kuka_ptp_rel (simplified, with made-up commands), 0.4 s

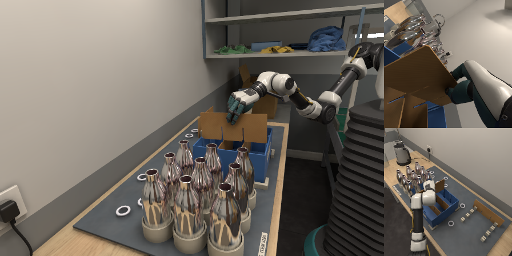R joints 45 1 84 4 -61 -27, 712 -243 1118, 53 -22 -82, 82 38 43, 0, tips 9 44 121, 24 49 125, 7 56 126, -10 43 56, -22 42 50. Torso joints 405. Base. Camera 1222 406 1409, -43 -83 -36, -88 48 -5

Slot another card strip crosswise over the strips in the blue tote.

PTP_REL {A1 -1.02, A2 -0.50, A3 0.07, A4 -0.96, A5 1.42, A6 -0.78}
